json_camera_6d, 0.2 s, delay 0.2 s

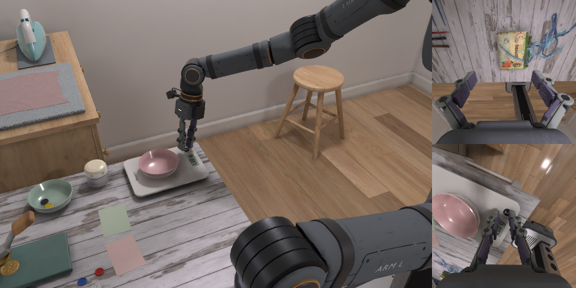R -93 -3 1228, -14 87 48, 71 -25 66, 19. L 56 288 487, 1 80 60, -40 -55 74, 106. Camera 782, -1 -80 -60
{"right": {"position": [-0.093, -0.003, 1.228], "rotation": [-0.687, -0.433, 0.583, 0.712, -0.246, 0.657], "gripper": 0.019}, "left": {"position": [0.056, 0.288, 0.487], "rotation": [-0.917, 0.251, -0.311, -0.400, -0.547, 0.736], "gripper": 0.106}}

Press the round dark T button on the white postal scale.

{"right": {"position": [-0.092, 0.006, 1.235], "rotation": [-0.688, -0.434, 0.582, 0.712, -0.247, 0.657], "gripper": 0.000}, "left": {"position": [0.056, 0.288, 0.487], "rotation": [-0.917, 0.251, -0.311, -0.400, -0.547, 0.735], "gripper": 0.106}}
